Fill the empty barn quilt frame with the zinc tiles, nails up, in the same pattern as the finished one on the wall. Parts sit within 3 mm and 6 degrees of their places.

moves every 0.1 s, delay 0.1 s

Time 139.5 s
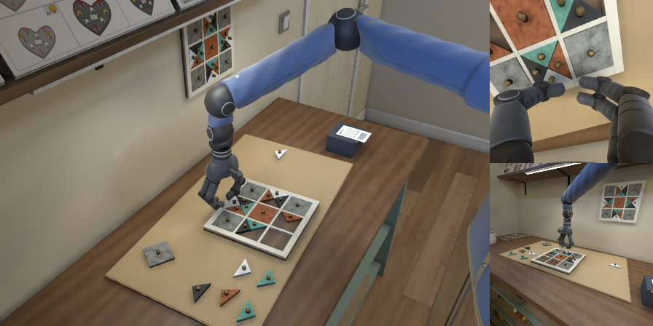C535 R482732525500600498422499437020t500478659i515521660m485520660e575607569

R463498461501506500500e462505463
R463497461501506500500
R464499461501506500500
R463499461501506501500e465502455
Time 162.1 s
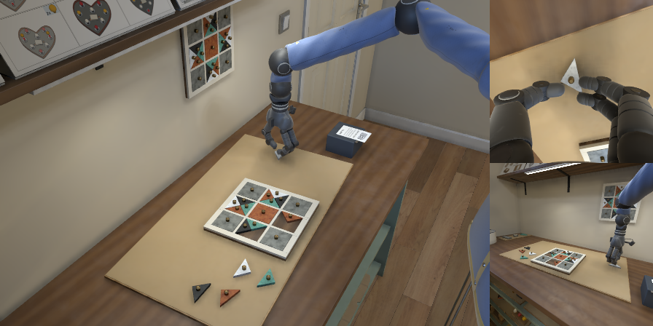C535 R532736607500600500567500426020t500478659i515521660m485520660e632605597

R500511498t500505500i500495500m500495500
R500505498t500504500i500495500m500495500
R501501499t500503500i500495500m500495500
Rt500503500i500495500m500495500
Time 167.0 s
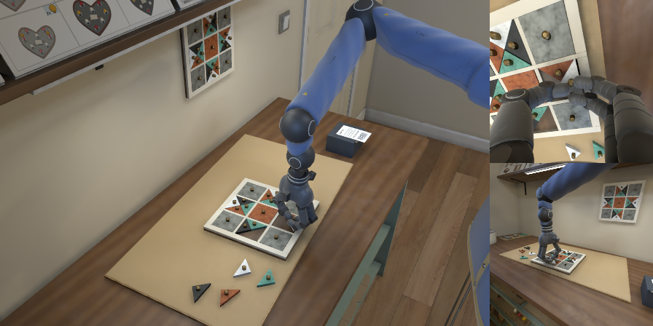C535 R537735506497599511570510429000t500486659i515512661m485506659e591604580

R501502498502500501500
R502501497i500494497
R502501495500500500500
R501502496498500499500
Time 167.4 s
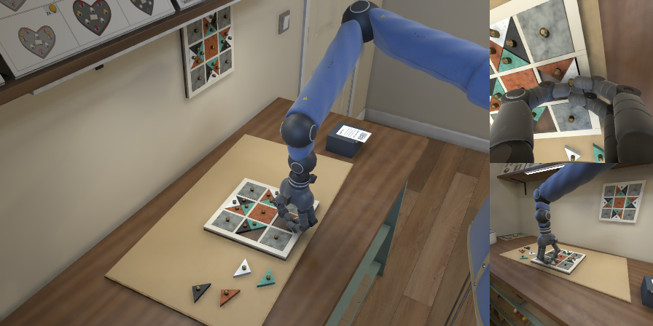C535 R537736506495599513570512429000t500486659i515513661m485505659e589604579

R500503498496500499500
R501502500494500499500
R501502502494500499500
R501502502t500502499i500496499m500499500
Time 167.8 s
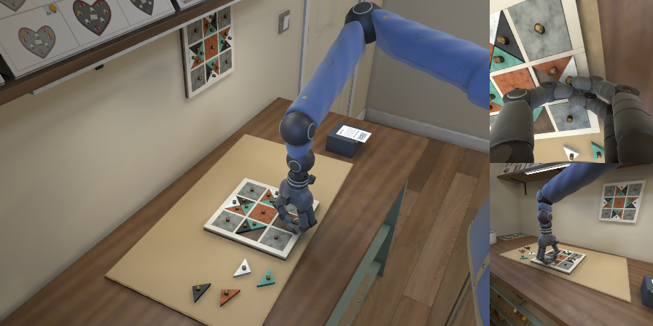C535 R537737505497600506570507429000t500490657i515510659m485505658e591606581

R501502501499500499500t500503499i500495498m500498499
Rt500504499
Ri500494498m500498499
Rt500505498i500493497m500497498
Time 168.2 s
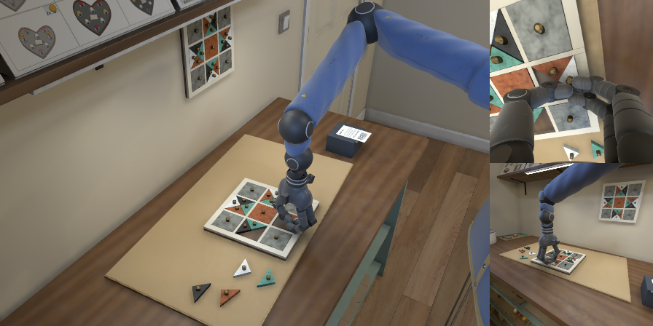C535 R536737505498600505570505429000t500491656i515510659m485505658e593606582

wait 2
Rt500499500i500497499m500502500
R501501501t500491502i500505500m500510501
R501498501t500486504i500510501m500513502
R501494501499500500500t500485504i500511501m500514502
R502488501497500499500t500491502i500510502
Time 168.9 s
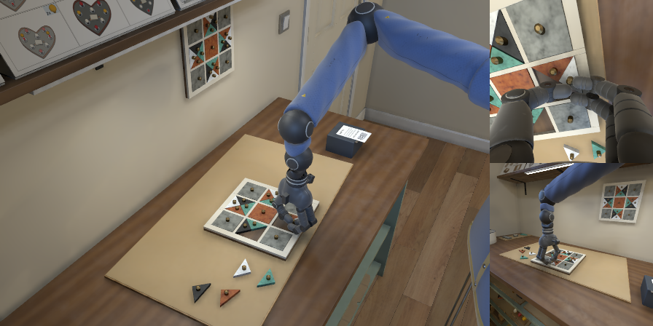C535 R537737505498600505570505429004t500486657i515513659m485511659e593606582

R502485501496499499500t500497500i500504501e514494507
R502489500497499499500i500501500e510494505
hold
hold
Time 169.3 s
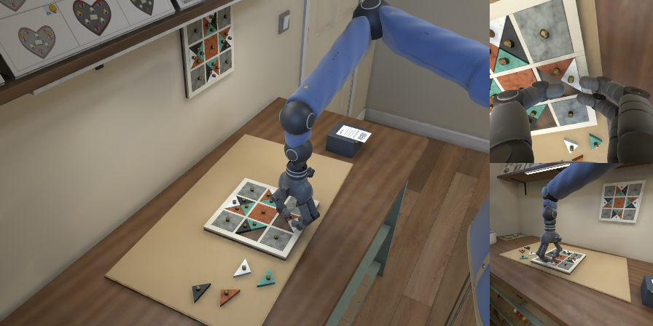C535 R537733506499600500571501429021t500477659i515521660m485520660e597604584

R500499499i500499500
hold
hold
hold
hold
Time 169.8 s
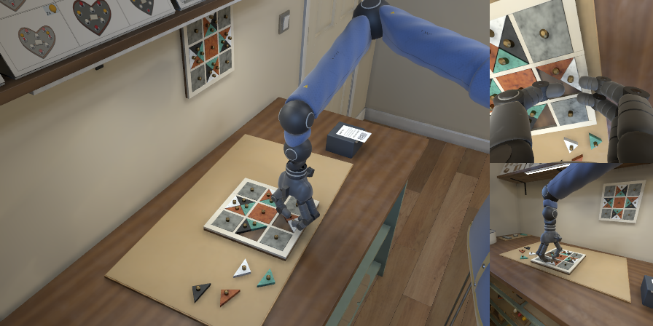C535 R537733506500600500571500429021t500477659i515520660m485520660e598604584

hold
R501500499
hold
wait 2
R500502499501499496500t500505500i500495500m500495500
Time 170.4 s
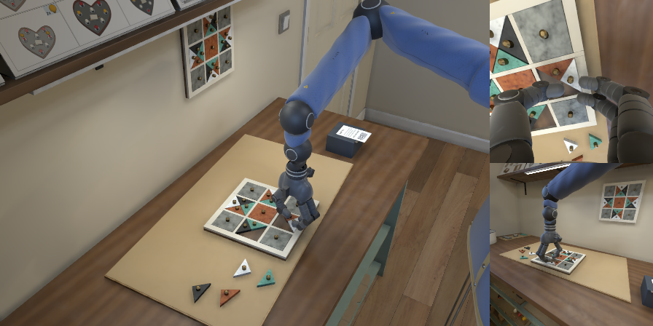C535 R537733506500600500571500429021t500477659i515520660m485520660e598604584

R500506500502499491500
R499508499502499489500i500495500m500495500
R500508499502499490500t500504500i500495500m500495500
R501506499501499494500i500495500m500495500
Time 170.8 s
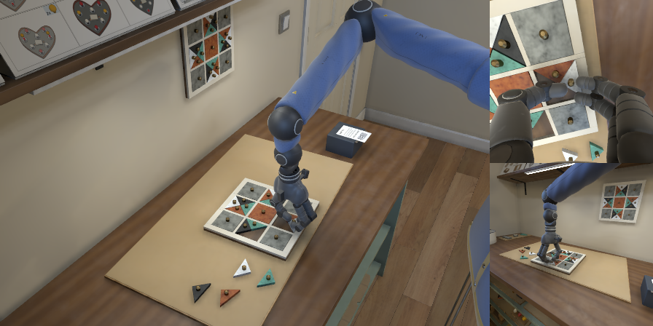C535 R537736507512599502571493430011t500482659i515516660m485516660e591604580

R502504499501499498500t500503500i500495500m500495500
R502502499t500504500i500495500m500495500
Rt500499500i500501500m500495500
Rt500500499i500499499m500500499
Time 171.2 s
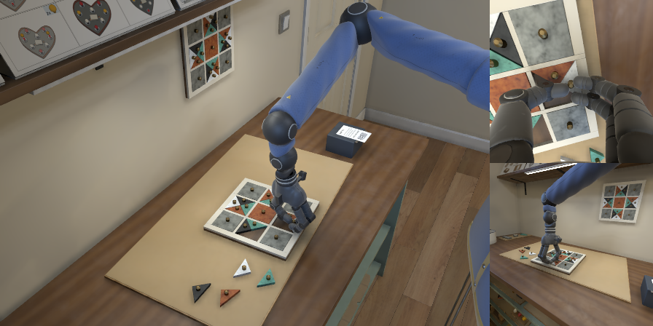C535 R537738507515599503572491431004t500485659i515512660m485510660e587605578

Rt500503498i500497498m500499498
Rt500506497i500494498m500498498
Rt500507497i500494498m500496498
R501501499i500493498
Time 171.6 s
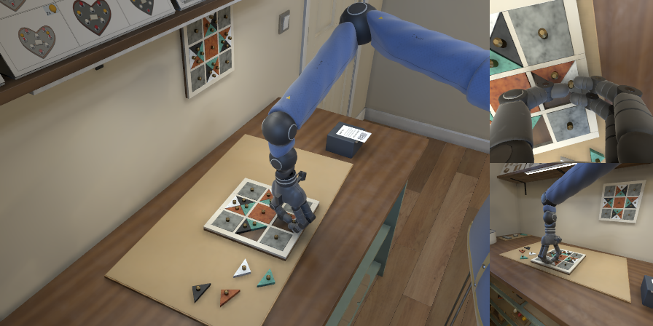C535 R537738507515599503572491431003t500485658i515512659m485508658e587605577

R501500499t500507497
R501497499i500492497
R500492499
R500486499t500507496i500491496m500498500e500485498
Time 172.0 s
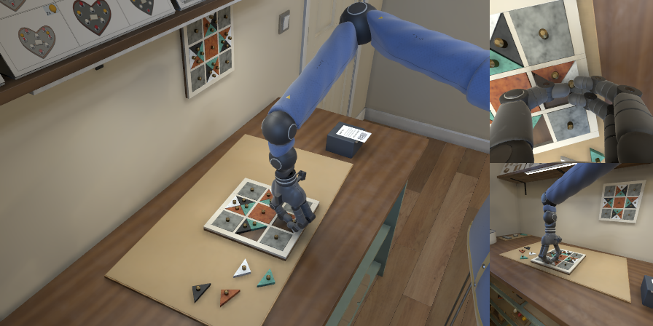C535 R537738507515599503572491431001t500486658i515513660m485505657e587605577

R501482499500500501500e502482499
R501482498501500505500e508487503
R501486498503501510500
R501495498504501512500
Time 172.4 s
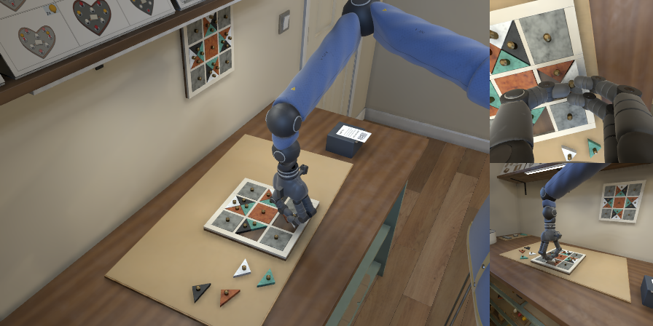C535 R537731507510599505572496431000t500486658i515513661m485503657e588599578

R501503498503501511500t500507496i500489495
R501508498502500507500
R500508499
R500506499
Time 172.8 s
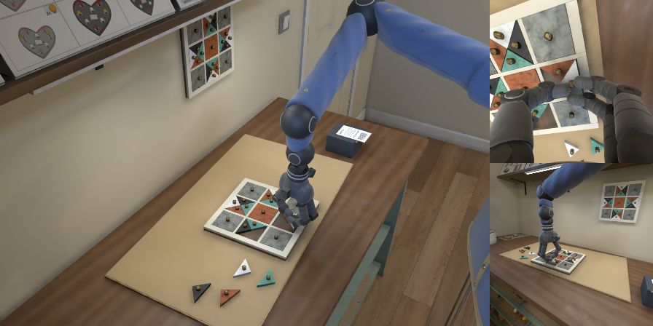C535 R537733507498600508571508430000t500486658i515513661m485503657e592600580

R500504499
hold
hold
hold
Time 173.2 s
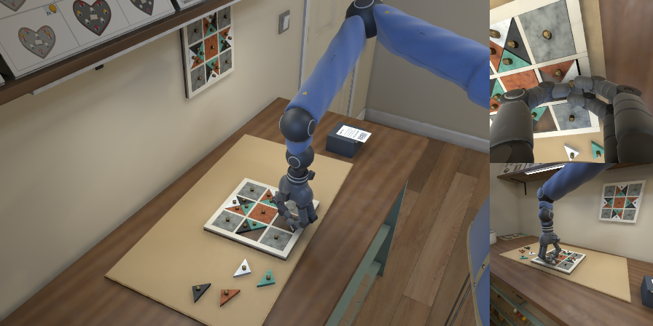C535 R537735507498600508571508430000t500486658i515513661m485503657e592602580

hold
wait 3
R501499499499500498500
R501500499498500496500
R501501499498500497500
